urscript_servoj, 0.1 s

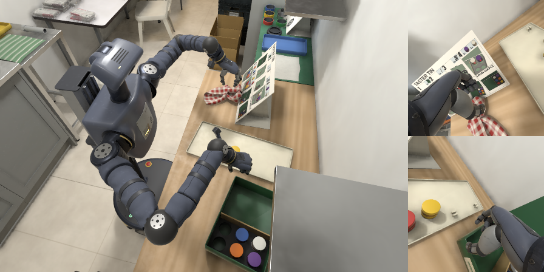R joints 100 43 -94 113 66 -68 57, 540 -105 126, 1 -3 -100, 94 33 0, 33, tips 15 13 125, 15 79 126, 6 44 74, -10 40 66, -22 40 60. L joints 68 78 -41 127 77 -89 44, 450 330 204, 0 0 -100, -100 0 0, 40, tips 15 -19 124, 21 -74 125, 4 -75 125, -12 -75 122, -28 -77 109. Torso joints 580. Base. Camera 470 -594 1002, -10 58 -81, 99 16 0
servoj([1.7404, 0.7433, -1.6450, 1.9790, 1.1569, -1.1935, 0.9921]) # right
rq_move(167) # right
set_thumb([0.015, 0.013, 0.125]) # right
set_index([0.015, 0.079, 0.126]) # right
set_middle([0.006, 0.044, 0.074]) # right
set_ring([-0.010, 0.040, 0.066]) # right
set_little([-0.022, 0.040, 0.060]) # right
servoj([1.1916, 1.3616, -0.7100, 2.2119, 1.3352, -1.5573, 0.7665]) # left
rq_move(148) # left
set_thumb([0.015, -0.019, 0.124]) # left
set_index([0.021, -0.074, 0.125]) # left
set_middle([0.004, -0.075, 0.125]) # left
set_ring([-0.012, -0.075, 0.122]) # left
set_little([-0.028, -0.077, 0.109]) # left
set_torso([0.580])
set_base([0.000, 0.000, 0.0000])

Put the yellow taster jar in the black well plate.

servoj([1.7266, 0.6076, -1.6227, 1.9561, 1.1333, -1.2288, 1.0795]) # right
set_thumb([0.015, 0.014, 0.125]) # right
set_little([-0.022, 0.040, 0.059]) # right
servoj([1.1920, 1.3616, -0.7095, 2.2112, 1.3362, -1.5572, 0.7661]) # left
set_index([0.021, -0.075, 0.125]) # left
set_middle([0.004, -0.074, 0.125]) # left
set_little([-0.027, -0.077, 0.109]) # left
set_base([0.000, 0.000, -0.0001])
